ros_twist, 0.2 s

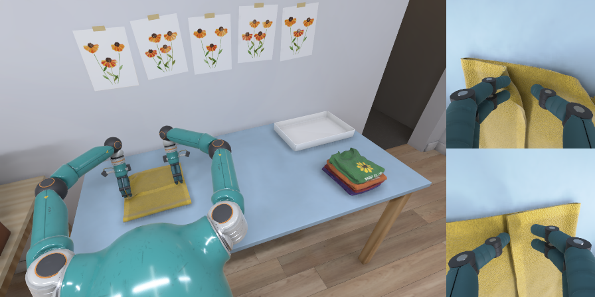R 558 -122 39, -39 0 -92, -92 1 39, 29, tips 0 -24 146, 12 22 146, -12 22 146. L 558 116 39, -38 0 -92, 92 -1 -38, 28, tips 0 23 145, 12 -22 147, -12 -22 147. Base. Camera -313 -127 843, 77 -21 -60, -30 -95 -6

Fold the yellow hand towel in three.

right_twist: {linear: {x: 0.066, y: 0.002, z: 0.028}, angular: {x: -0.01, y: -0.28, z: 0.00}}
right_gripper: {position: 0.029}
right_thumb: {thumb_x: 0.000, thumb_y: 0.000, thumb_z: 0.000}
right_index: {index_x: 0.000, index_y: 0.000, index_z: 0.000}
right_middle: {middle_x: 0.000, middle_y: 0.000, middle_z: 0.000}
left_twist: {linear: {x: 0.071, y: 0.000, z: 0.025}, angular: {x: 0.00, y: -0.30, z: 0.00}}
left_gripper: {position: 0.028}
left_thumb: {thumb_x: 0.000, thumb_y: 0.000, thumb_z: 0.000}
left_index: {index_x: 0.000, index_y: 0.000, index_z: 0.000}
left_middle: {middle_x: 0.000, middle_y: 0.000, middle_z: 0.000}
cmd_vel: {linear: {x: 0.000, y: 0.000}, angular: {z: 0.00}}
